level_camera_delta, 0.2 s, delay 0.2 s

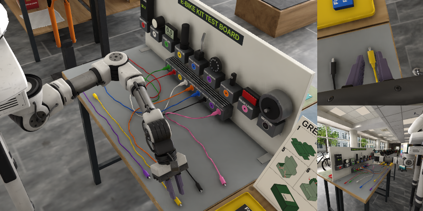R 61 991 678, 26 87 -43, -84 -1 -54, 24. Base. Camera 1036, 0 67 75, 100 0 0

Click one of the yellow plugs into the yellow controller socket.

R502523498500500500495 B500500500
